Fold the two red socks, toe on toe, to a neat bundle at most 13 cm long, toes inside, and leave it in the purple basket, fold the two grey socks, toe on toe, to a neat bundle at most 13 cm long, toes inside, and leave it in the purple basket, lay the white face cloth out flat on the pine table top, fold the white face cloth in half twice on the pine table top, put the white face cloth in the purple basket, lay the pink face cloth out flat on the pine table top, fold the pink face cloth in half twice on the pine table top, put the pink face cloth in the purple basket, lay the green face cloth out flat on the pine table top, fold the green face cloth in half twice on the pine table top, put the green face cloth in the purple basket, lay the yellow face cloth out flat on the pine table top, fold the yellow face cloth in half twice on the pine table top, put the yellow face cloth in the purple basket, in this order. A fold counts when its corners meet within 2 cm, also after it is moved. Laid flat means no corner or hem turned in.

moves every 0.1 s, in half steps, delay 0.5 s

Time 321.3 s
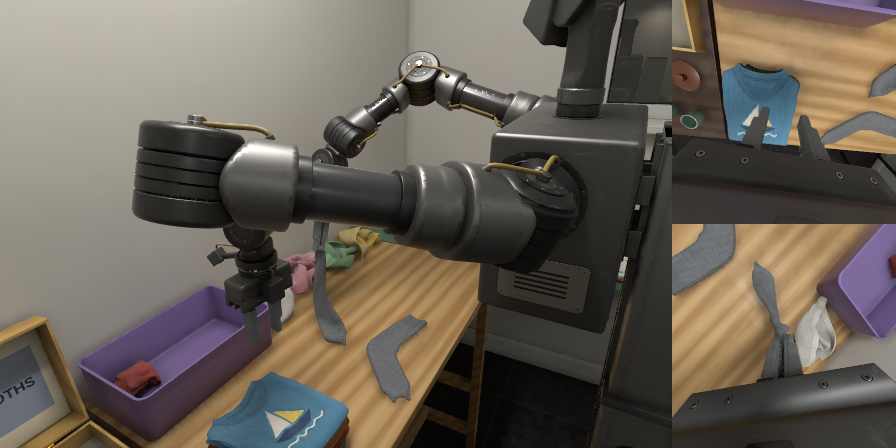C522 R483621500483595474411473462004e550521529 L463619409500600500563500578040e461529352

R525536531498500504500e523524533
R525534527498502506500
R527534521
R525532521500502504500
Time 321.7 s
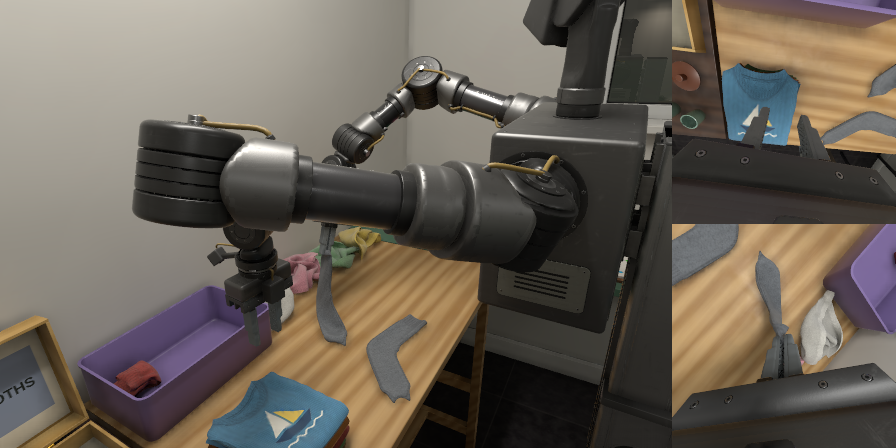C522 R487626505479594473413469462004e554525536 L463619409500600500563500578040e461529352

R525534521500502504500
R525534519500502506500e527530531
R527534519500502506500e533536535
R527532517500502504500e531532531
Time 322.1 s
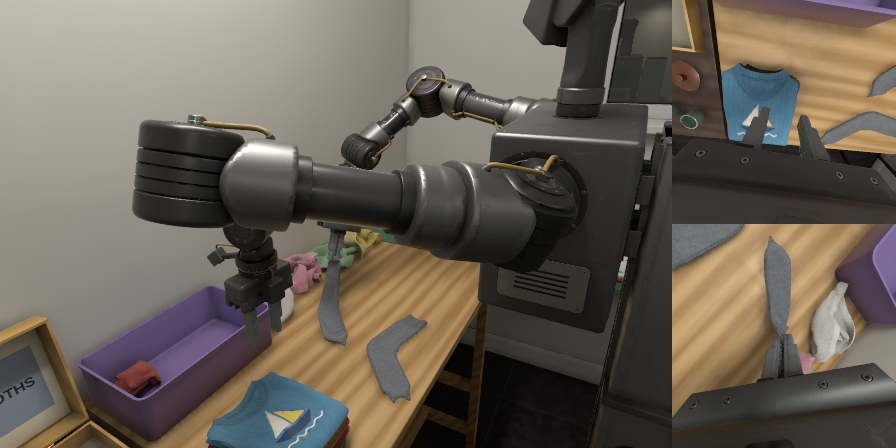C522 R492634511476593471414466463004e559531543 L463619409500600500563500578040e461529352

R527532517500504504500
R525530515500504504500
R525532515500502504500
R524530513502502504500
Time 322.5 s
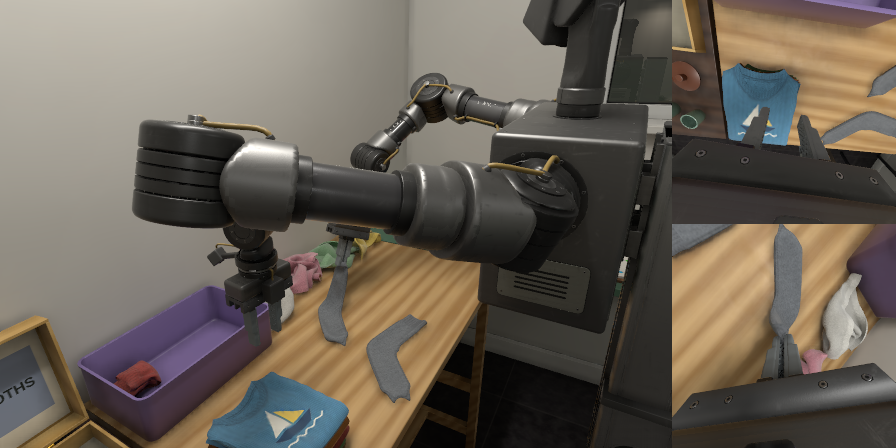C522 R497640515473592471414463464004e563536549 L463619409500600500563500578040e461529352

R526530511502502504500
R526528511502502506500
R526530509
R526530509500502504500
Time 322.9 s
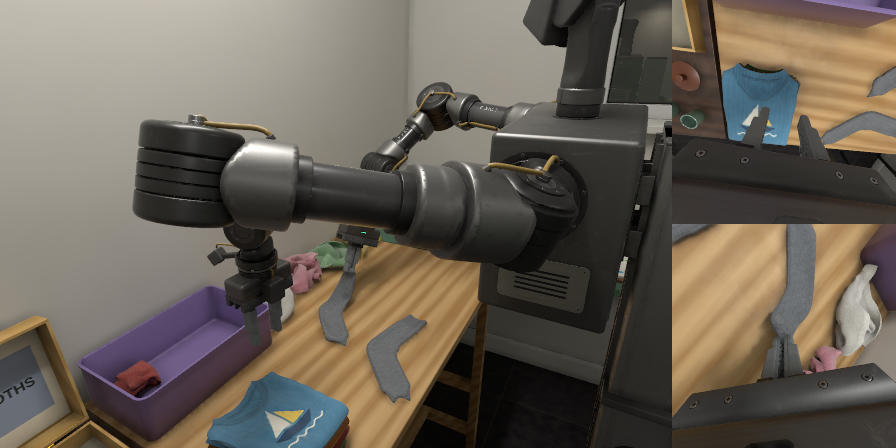C522 R502647518470591472415461466004e569542554 L463619409500600500563500578040e461529352

R524528507502502504500e525530517
R526528507502502504500e531536519 Le500498500
R524528507502502504500e527526515
R522524507500502504500e512512506
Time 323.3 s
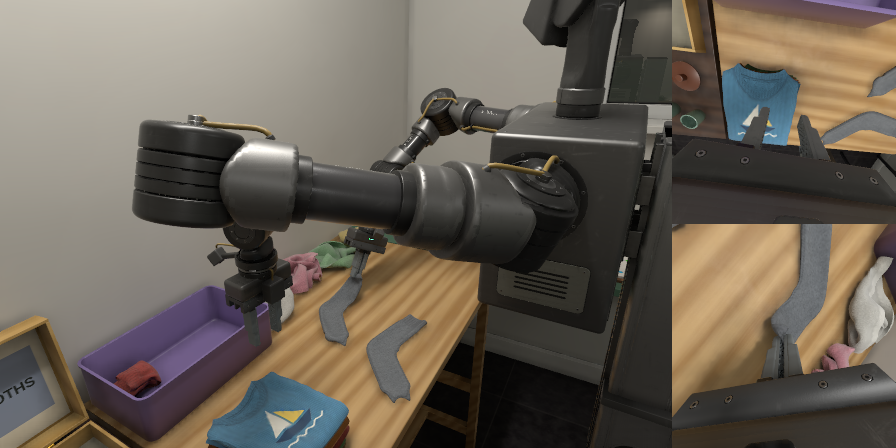C522 R507652520466590473415459467004e572546557 L463619409500600500563500578040e461529352

R520522505502502504500e504502502
R516520505502500504500e500500500
R514514505502500504500e496498498
R508508504e496498498
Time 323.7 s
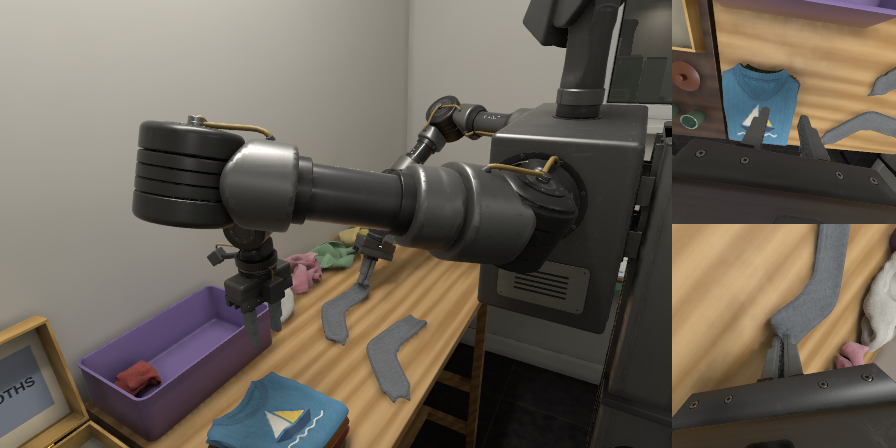C522 R512658522464590474416457467004e577552560 L463619409500600500563500578040e461529352

Re500500500
hold
hold
hold
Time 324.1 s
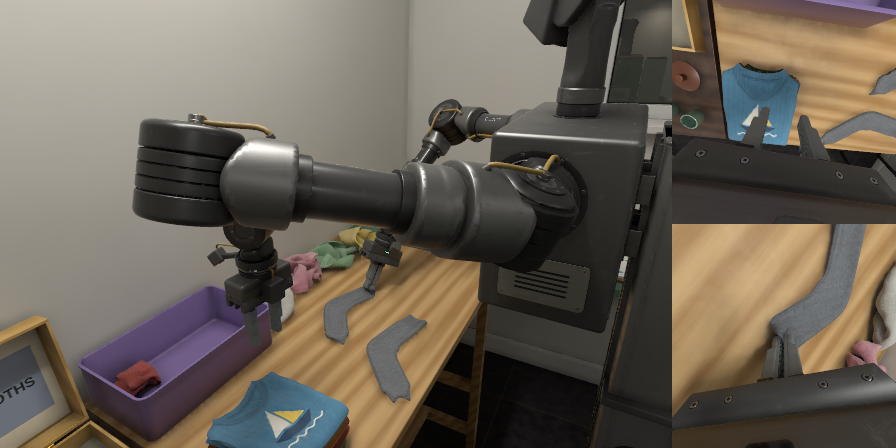C522 R516663523461589475417455468004e579554561 L463619409500600500563500578040e461529352

R502498500502504494512
R504496502505508486527e488496494
R504492502507510482500e488496494
R506490502507510480520e488500494
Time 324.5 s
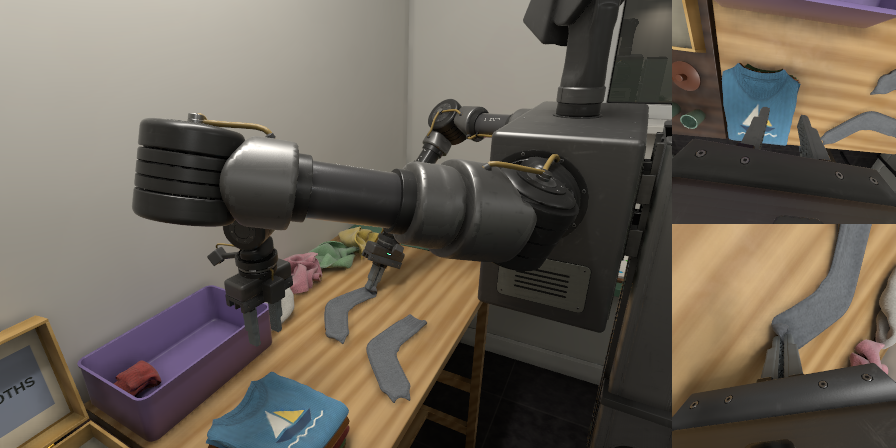C522 R517664524460588476417454468004e579554561 L463619409500600500563500578040e461529352

R504482500507510482500e488496494
R504474500507510484500e494494496
R504464500505510486500
R506462498505512486504
R504466498505512486500
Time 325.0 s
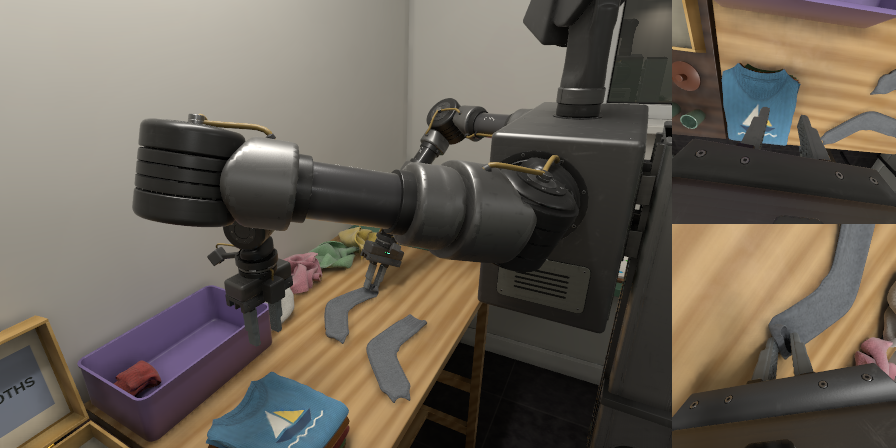C522 R517663524466592479413461470026e577553560 L463619409500600500563500578040e461529352

R504472498505510486500
R504482500
R502492500500504496500
R500500500500502500500
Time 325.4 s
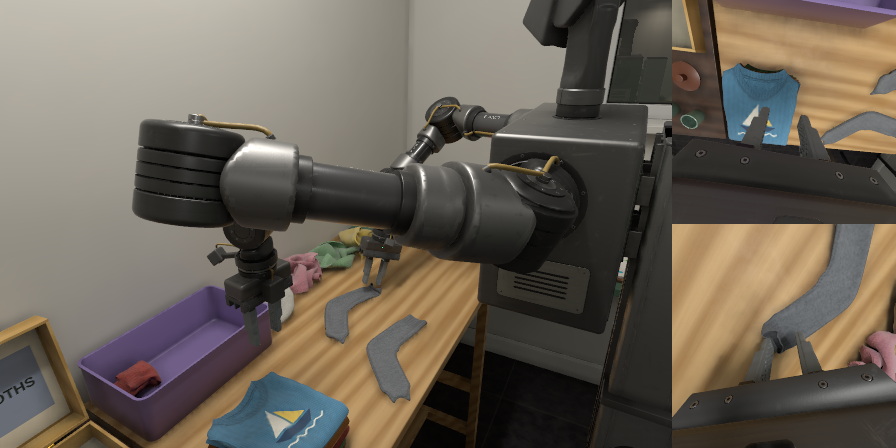C522 R518659524475596485407472475032e576551559 L463619409500600500563500578040e461529352

hold
hold
R502494496500506498500 L504500502500486500500
R504490492502512494500 L512502506500472500500
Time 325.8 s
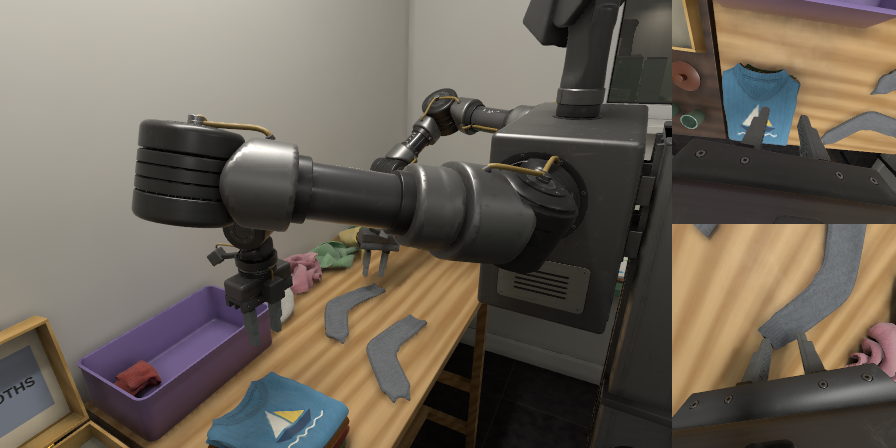C522 R519653524482598489404480481036e572546557 L463619409500600500563500578040e461529352

R506484488502516494500 L518502511500464500500
R509482484502516494500e494496496 L520504511500462500500
R509480482502518494500e494502496 L522504513500462500500
R509478480502518492503e488498492 L525504515500464500500
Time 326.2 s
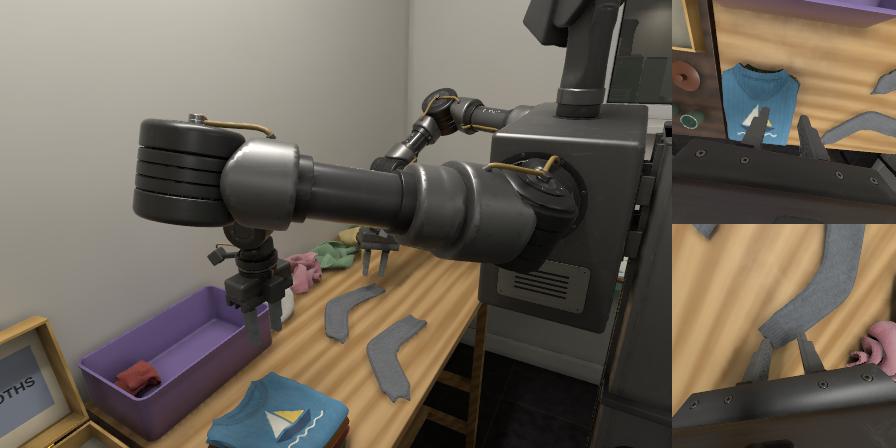C522 R519653524482598489404480482036e572546557 L463619409500600500563500578040e461529352

R509476480502516492500 L527504517500464500500
R509474478502516492500 L529506517500464500500
R511474476502516494500 L529506515500464500500
R511472474502518494500 L531506517500462500500
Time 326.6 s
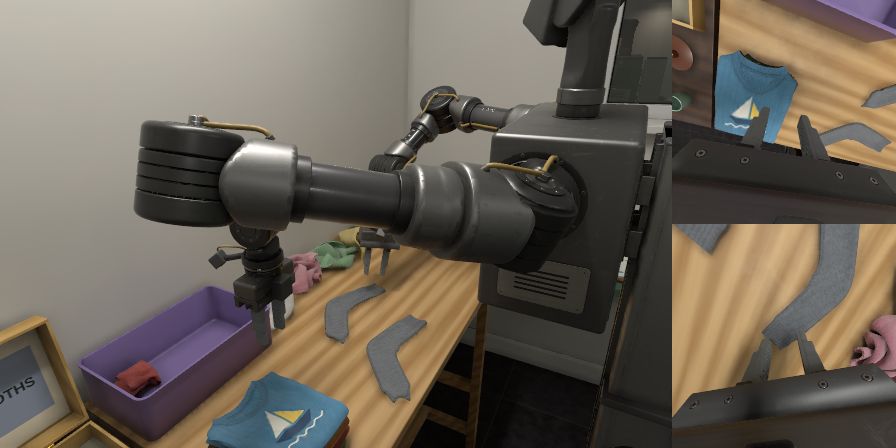C522 R520650522484598492402484491036e571544556 L466620411500600500545500590040e461529354

R511472474502516494500 L531506519500462500500
R511474474502516492500 L533506519500464500500e499496532
R509474474500516492500 L533506519500464500500
R509476474500518492500 L533506517500464500500
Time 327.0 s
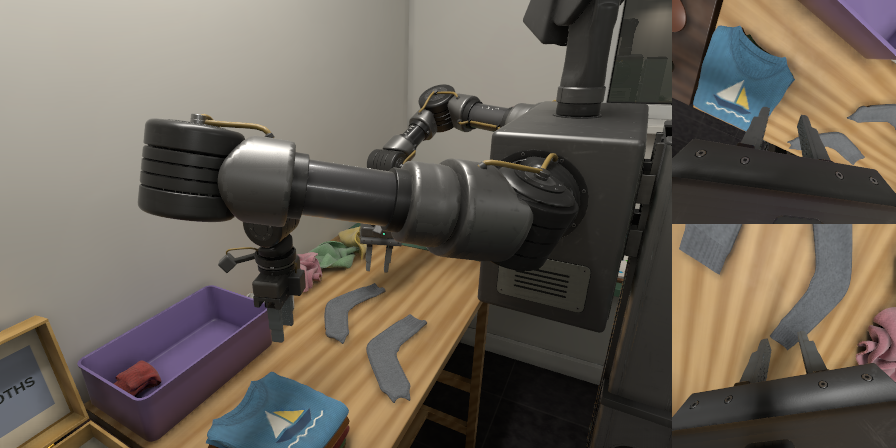C522 R522646518489599495401489502039e569542554 L471621414500600500521500598040e460530358

R511478474502518494500 L533506517500464500500
R511480474502516494500 L531506517500462500500
R511482476502516492500 L531506517502462500500
R509486478502516492500 L529508515502462498500
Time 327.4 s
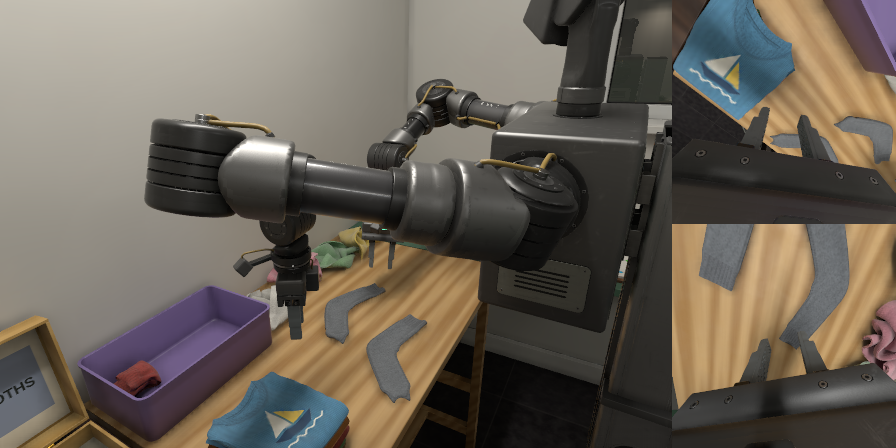C522 R524640513492600497401493513039e566538551 L477622417500600500496500600040e460530364

R507494476502516496500 L529510515500464498500
R505498476500514498500 L530510513500464500500
R507502476500512500500 L530510513500464500500
R507502476500512500500 L530512513500464500500e505502538
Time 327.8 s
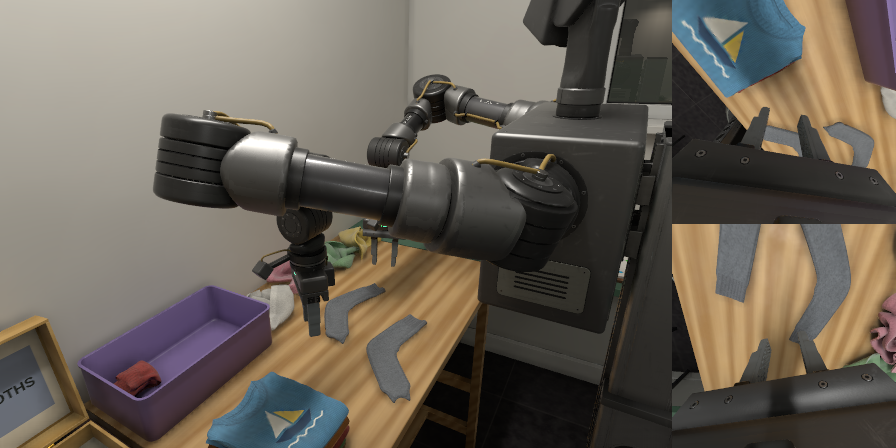C522 R526636508496600499403497525039e563535548 L483623421499600500471500596040e459530371

R507502476500512500500 L532514513500464500500
R505502476500514500500 L532514513500464500500
R505504474500514500500 L534514513500464500500
R505504474500512500500 L534514513500464500500
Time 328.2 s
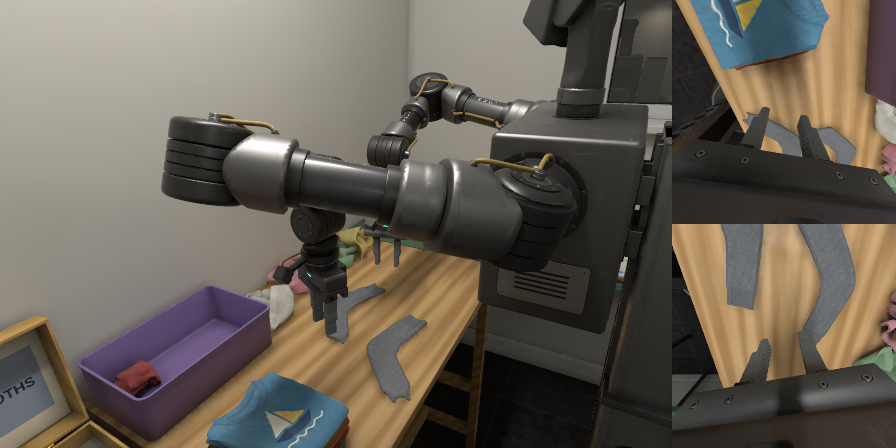C522 R527634504500600500406500534039e559534545 L489625423500600500451500587040e459532377

R505502474500512500500 L532514513500464500500
R505502476500512500500 L532514511500464498500
R505502476498512500500 L532516511500464498500
R505504476498512500500 L532516511500464500500
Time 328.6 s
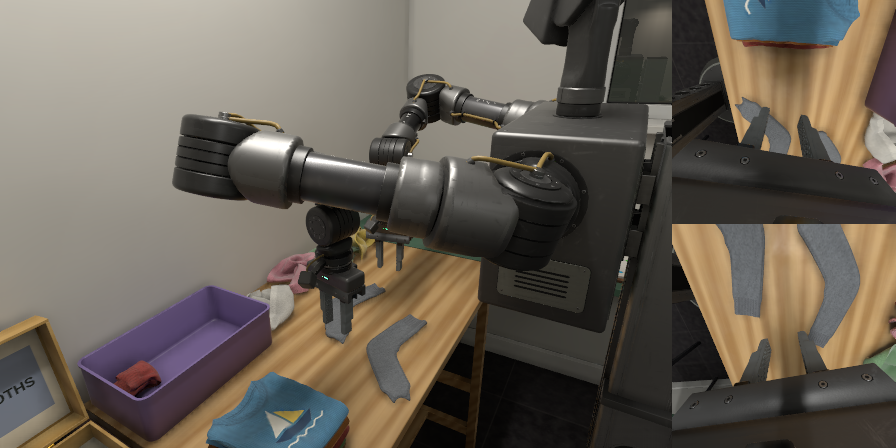C522 R528635498500600500410500543039e557535543 L495628426500600500429500570040e460533385

R505504476500512500500 L530514511500464500500
R505504478500514500500 L530514511500464500500
R505502480500514500500 L526512511502464500500
R503502480500512500500 L524512509500464500500e513504534
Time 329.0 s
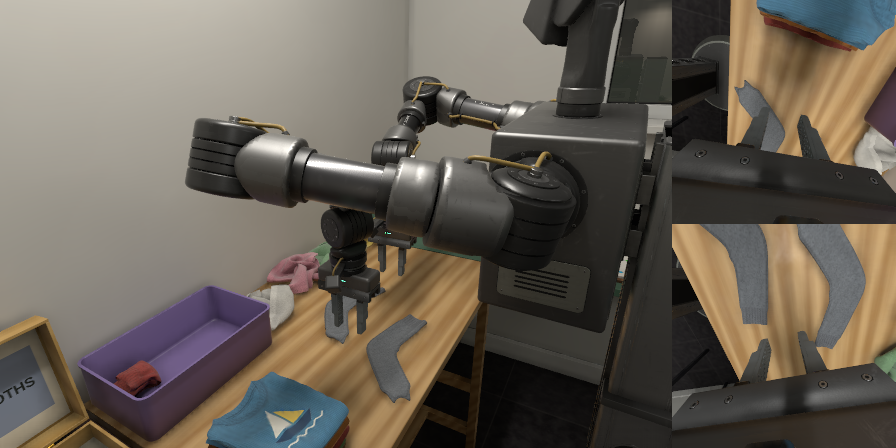C522 R529635493500600500414500551039e554536540 L502630429500600500414500550040e461535393

R503502482500512500500 L524510509500464500500
R505502484500512500500 L520510509500464500500
R504502488500512500500 L518508507500464500500
R502502490500512500500 L514508505500466500500
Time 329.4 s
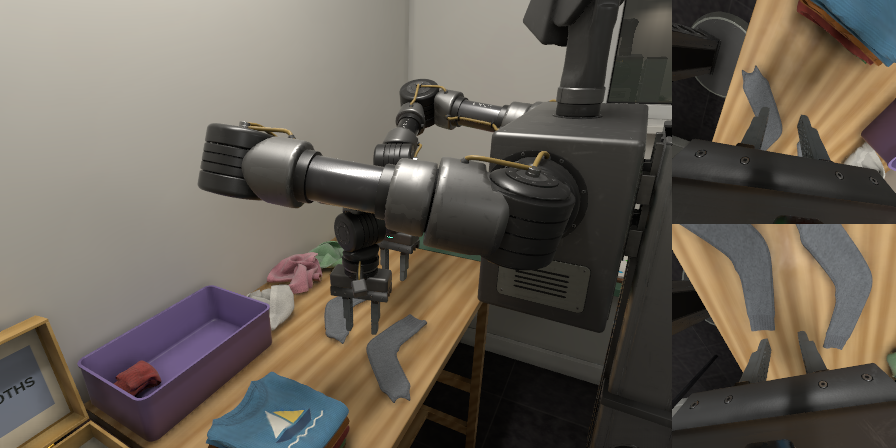C522 R530636489500600500419500558039e552537537 L508633431500600500404500528040e463538400

R500500492 L510504502500478500500
hold
hold
hold
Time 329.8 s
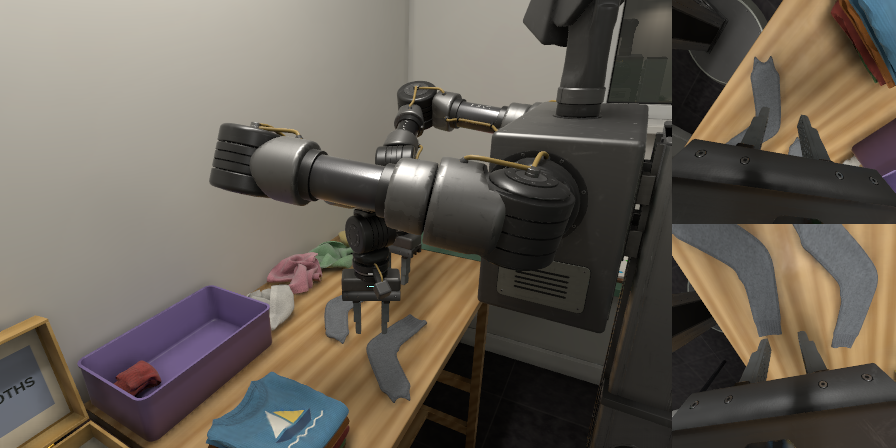C522 R531636486500600500423500564039e550538535 L512635433500600500400500506040e465539406

R506524492e490514488 L510524498
R513552482500502500500 L522552495
R517580473 L532578493
R517588469 L536588493500500500497
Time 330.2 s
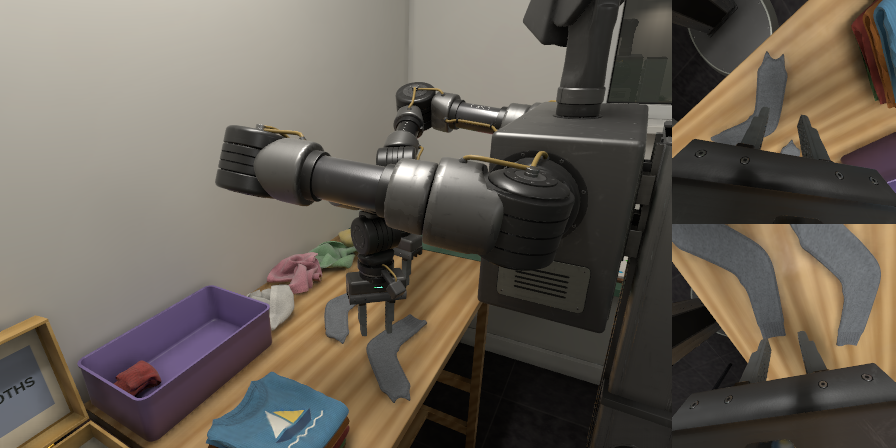C522 R531637484500600500427500569039e549539534 L514637434500600500401500487040e466540409

R517588469 L536590493
R517578475 L530580493
R511558484 L518558495
R504542494 L508540498
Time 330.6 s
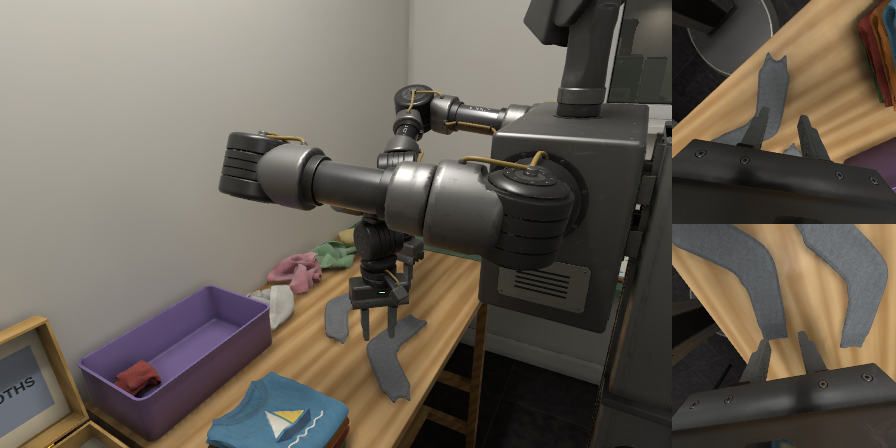C522 R532641482500600500428500569039e548542533 L516641433500600500401500487040e467545411

R500528500 L500526500e504520498
R500524500 L500522500e502518496
R500518500 L500518500e500512496
R500514500500500500497 L502516500
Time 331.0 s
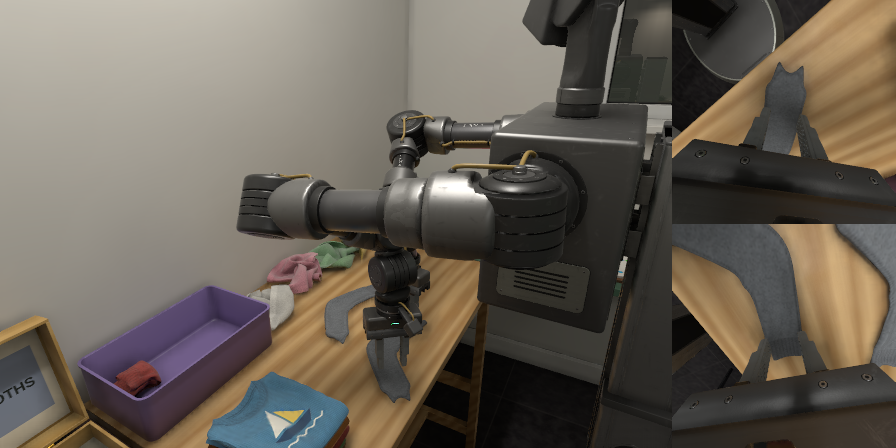C522 R535658477500600500428500569039e544557528 L522658432500600499401500487037e470563416

R500508500500500500509
hold
L500504500
hold
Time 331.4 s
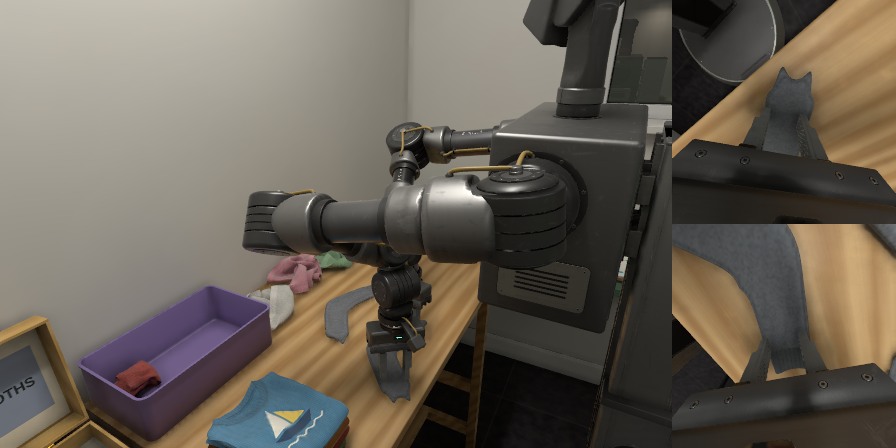C522 R536665476500600500428500570039e544563527 L523665432500600500401500487037e471569416

hold
hold
hold
R500504500500500500497 L500504500500500500497
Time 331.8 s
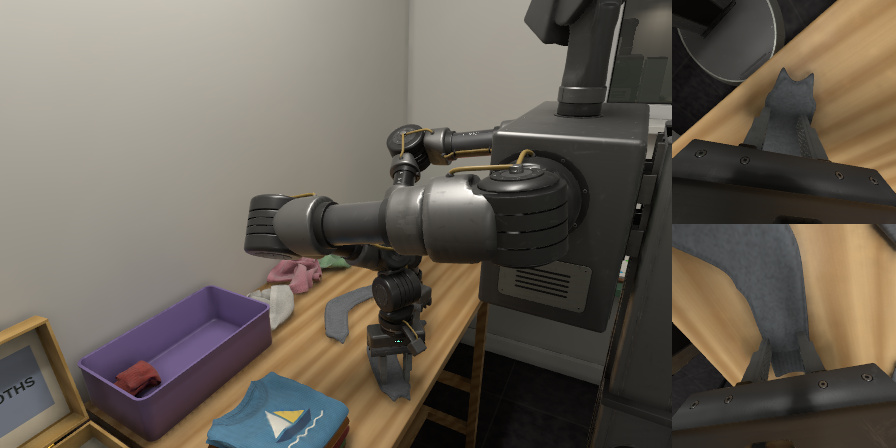C522 R536666476500600500428500569037e544564527 L524666432500600500401499487037e471570416

hold
hold
R500504500500502500497 L500504500500500498497
hold
R500504500500500500497 L498504500500500500497
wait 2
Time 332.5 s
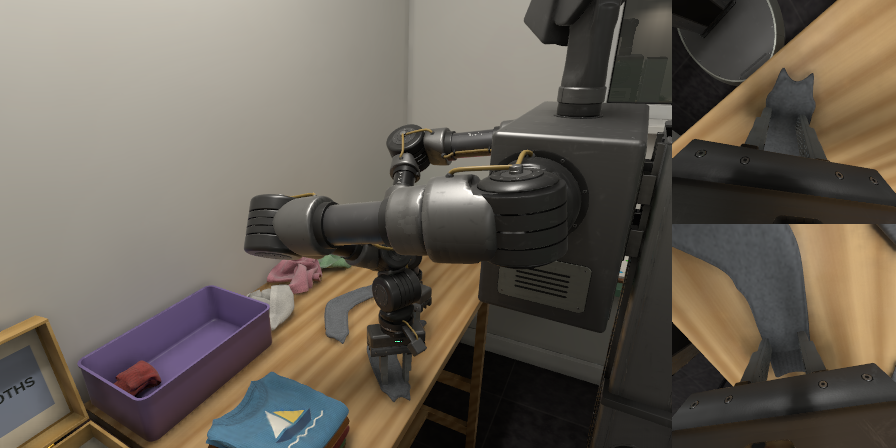C522 R536666476500600500428500569036e544564527 L524666432499600500401499487035e471570416

hold
R500504500500500498497 L500502500500500500497
hold
R500502500500500500497 L500502500500500500497
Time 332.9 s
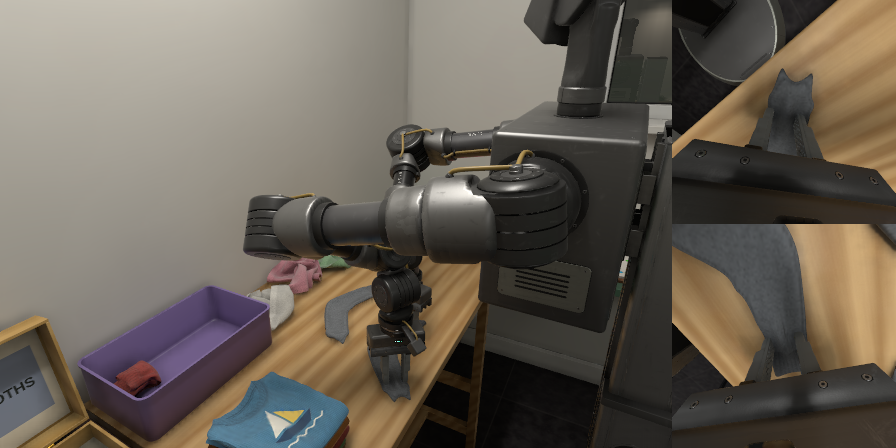C522 R536666476499600500428499570030e544564527 L524666432500600500401500487029e471570416

hold
R500502500500500500497 L500502500500500500497
hold
hold
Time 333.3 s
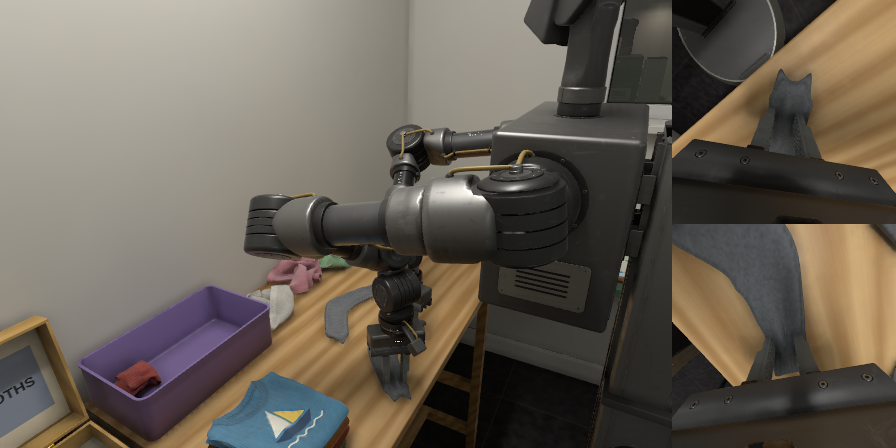C522 R536666476500600500428500570028e544564527 L524666432500600500401500487026e471570416

hold
R500502502500500500497 L500502500500500498497
hold
R502502500500500500497 L498502500500500500497
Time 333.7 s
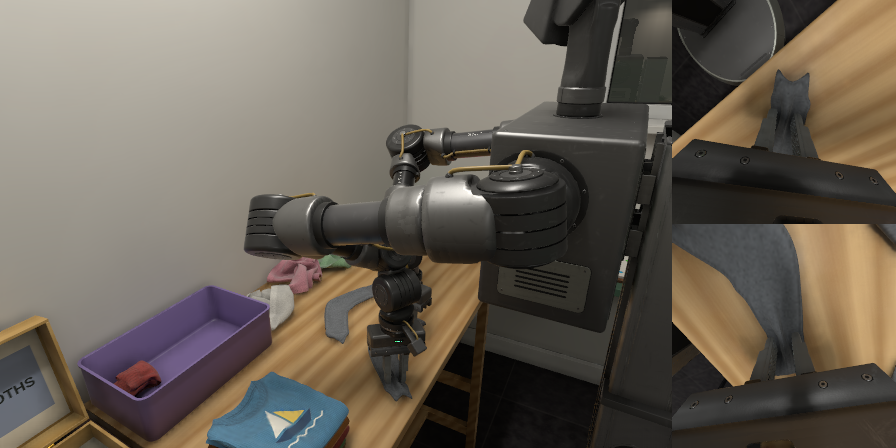C522 R536666476500600500428499570022e544564526 L524666432499600500401499487021e471570416

hold
R500502500500500500497
hold
hold
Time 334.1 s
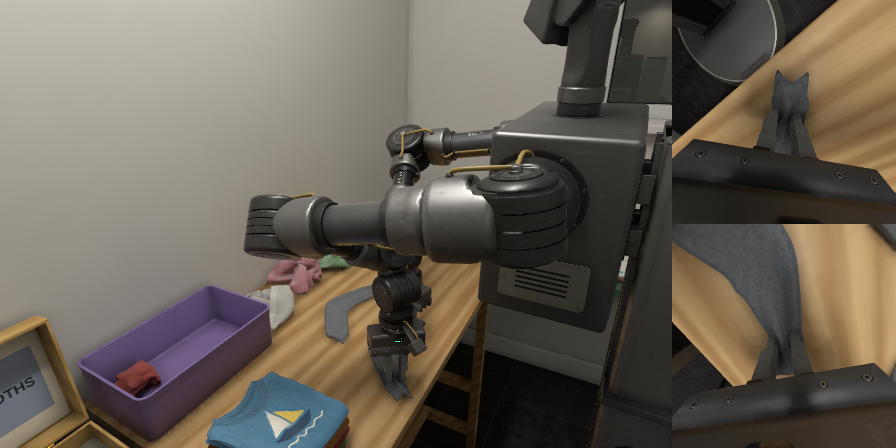C522 R536666476500600500428499569019e544564526 L524666432500600500401500487018e471570416

hold
R500502502500500500497 L500500500500500500497
hold
R500500500500500500497 L500500500500500500497
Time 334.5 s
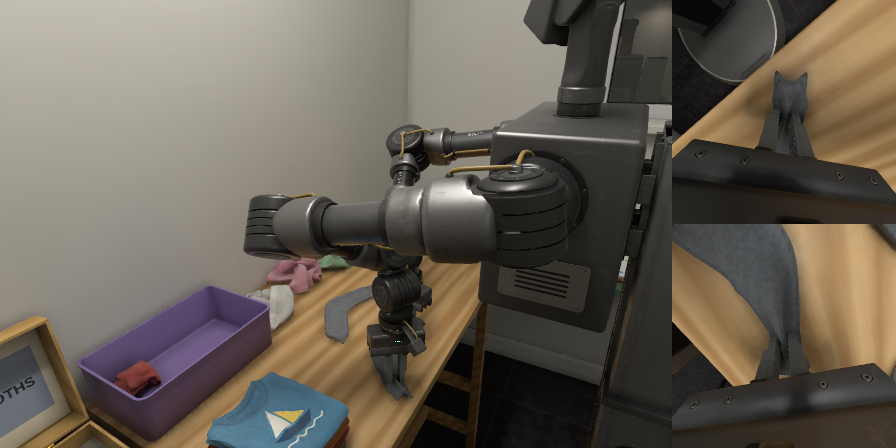C522 R536666476499600500428499569013e544564526 L524666432500600500401500487015e471570416

hold
R500502500500500500503 L500500500500500500497
hold
L500500500500500500505
hold
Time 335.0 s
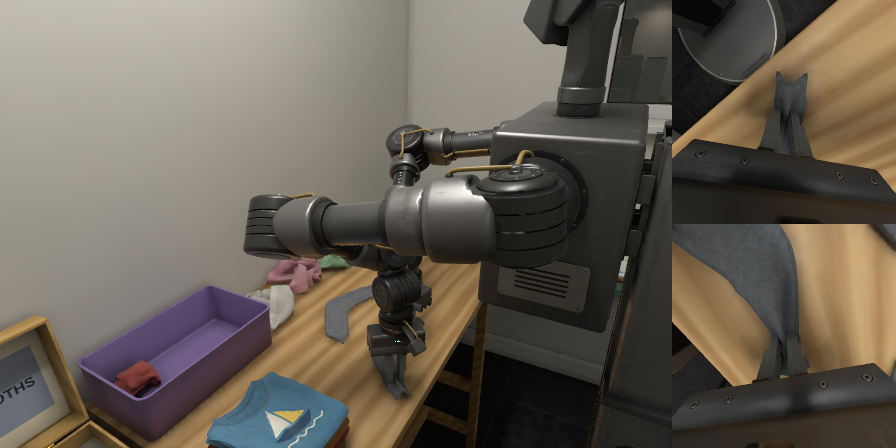C522 R536666476499600500428499569006e544564527 L524666432500600500401500487009e471570416

R500500500500500500497 L500502500500500500497
L500500500500500500497
L500500500500500500497
hold
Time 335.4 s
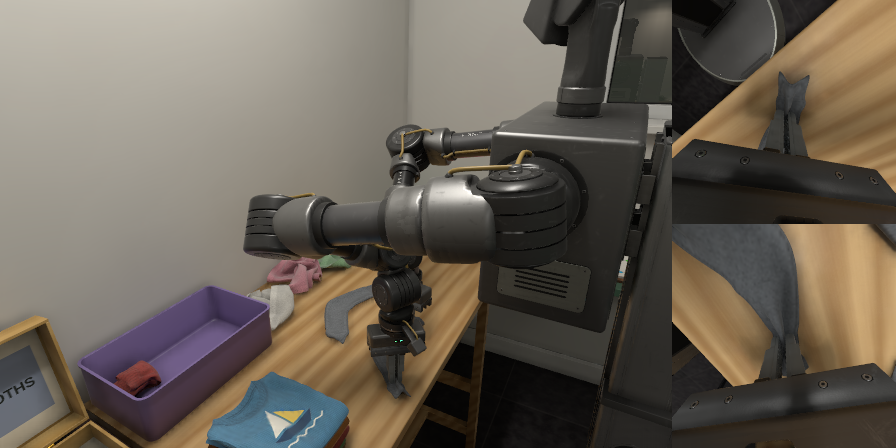C522 R536666476499600500428499569007e544564526 L524666432500600500401500487004e471570416

hold
hold
R500500500500502500506
hold
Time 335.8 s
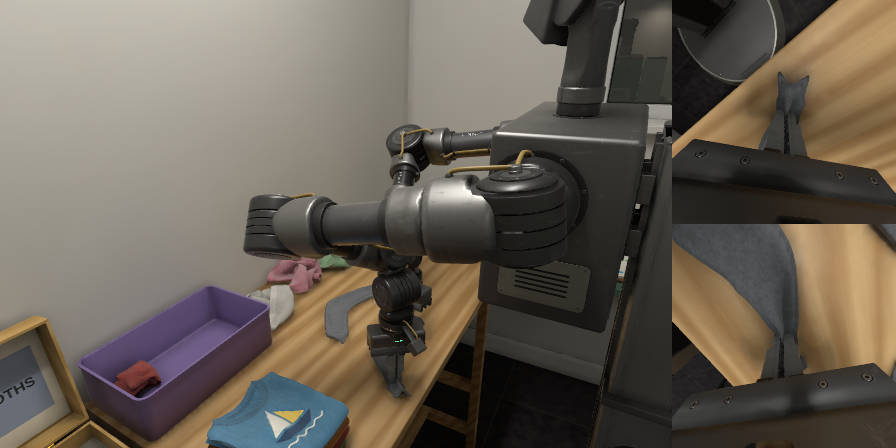C522 R536666476499600500428499569004e544564526 L524666432500600500401500487003e471570416

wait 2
R500490504 L498490502
R498478506 L496478504
R494466508 L494466508
R494460510 L494458510
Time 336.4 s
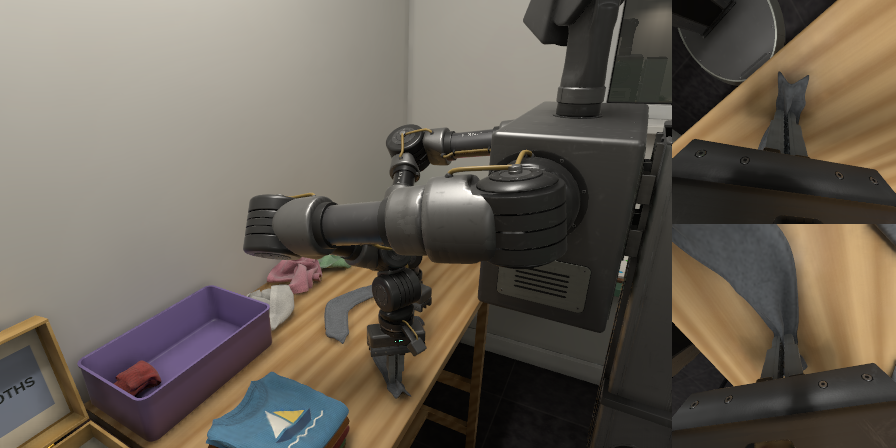C522 R536666476499600500429499570004e544564526 L524666432500600500401500487003e471570416

R492456512 L494454512
R491456514 L492456512
R491460514e504458510 L491462514
R489468516 L487470518
R483482525500502498500 L481482527500502500500
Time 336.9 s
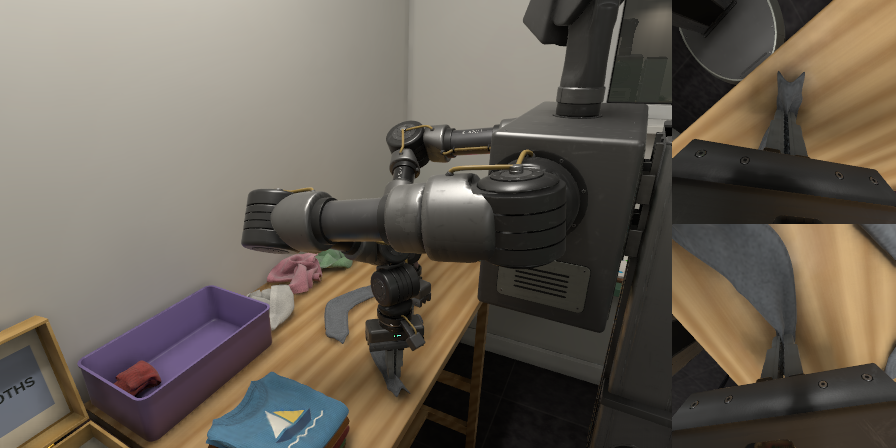C522 R535662477499600500429499570004e544561528 L523662432500600500401500487003e471567416

R479494537500504498500 L473492539500506500500
R470500551500506500500 L462500553498508500500
R468500559500508502500 L458500563500508500500
R464500567500508502500 L453500570500506500500e504486506
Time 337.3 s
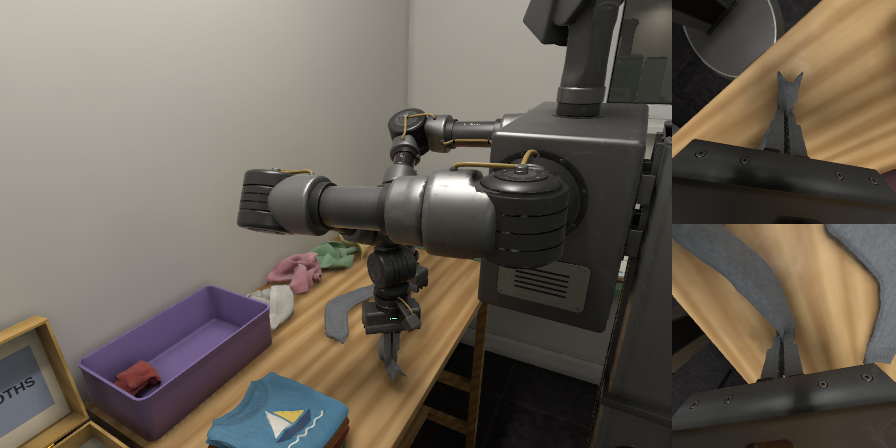C522 R534654479499600500429499570004e545553530 L521654435500600500401500487003e470559417

R461500569500508500500 L449500574500506500500
R459502571500508500500 L445500576500508500500
R459502573500508500500 L445502576502508500500
R459502571500506500500 L447500576502508500500
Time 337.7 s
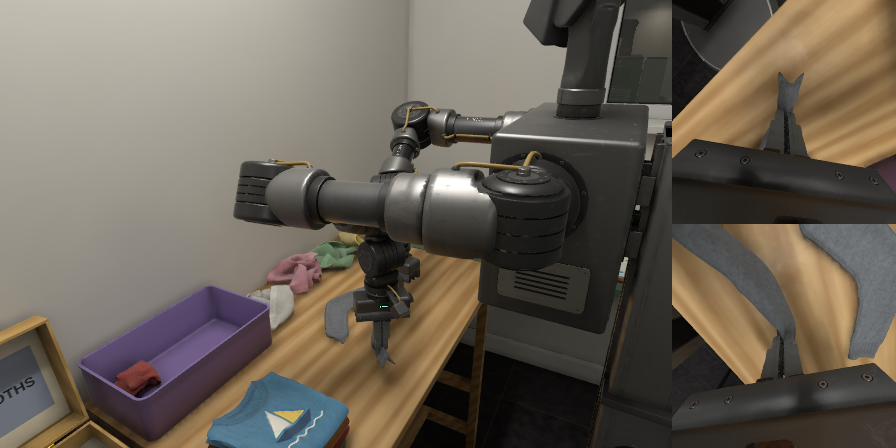C522 R530652486500600500430500571004e548550534 L516652442500600500400500490003e469555416

R461500569500506502500 L449500574502506502500e519492533
R466500563500508502500 L453500568500506502500
R470500557500508500500 L458500561500508502500
R474502547500508500500 L464500551500508500500
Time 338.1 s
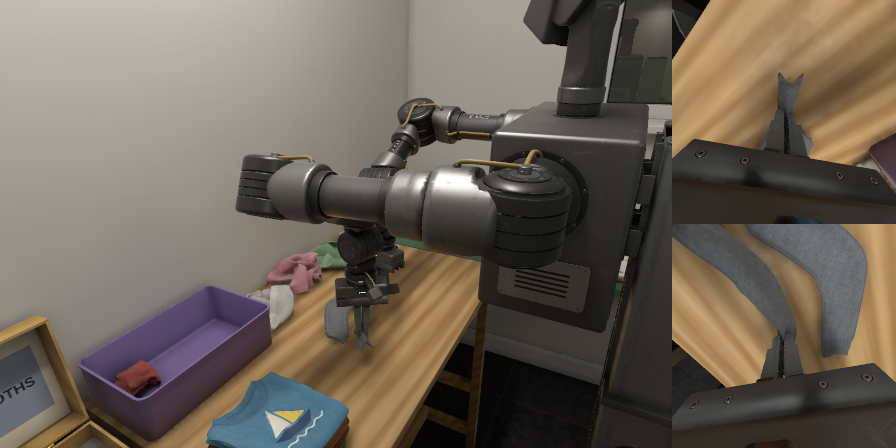C522 R522652499500600500434500575004e553549540 L506652456500600499400500495003e470553418

R479504537502506500500 L470502541502506500500
R487512522502504500500 L483514523502504500500
R498524506 L496526508
R502532498 L502534498
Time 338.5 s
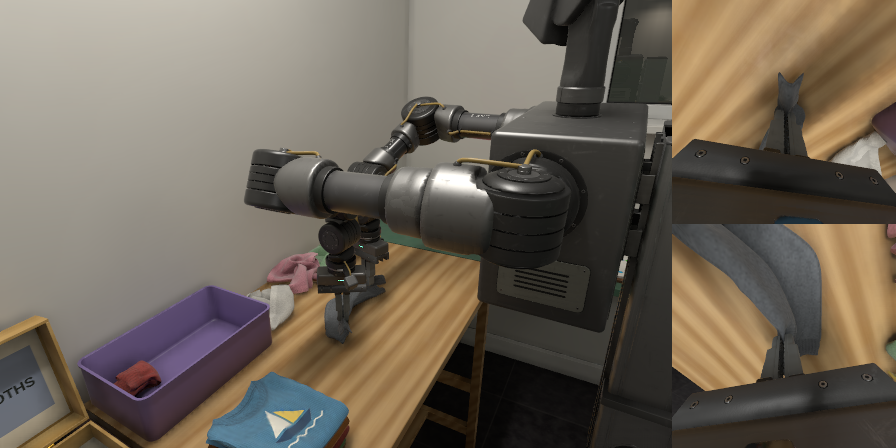C522 R515652513500600500438500578004e556549544 L496652471500600500400500500003e474552423

R504536496 L504536496
R506530496 L506530496
R508524496 L508524496
R508518496 L508518496
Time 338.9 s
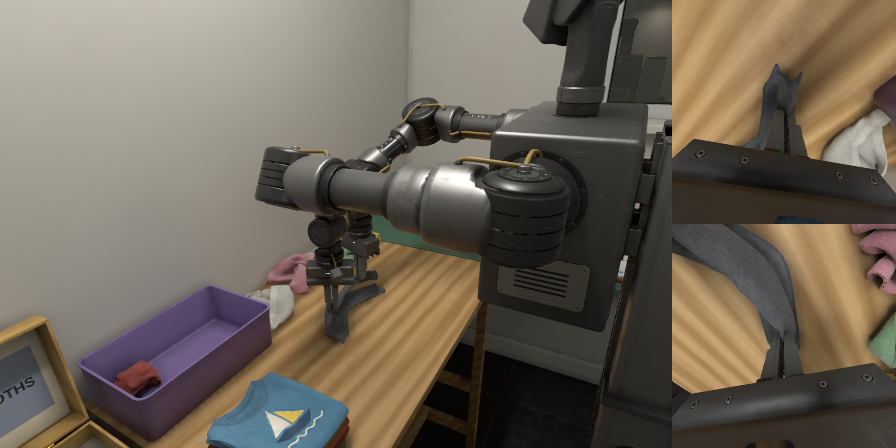C522 R510653520500600500441500581004e556550544 L491653479500600500400500504003e477553428

R510516494 L510516494
R508512494 L510514494
R508510494 L508510494
L504506496
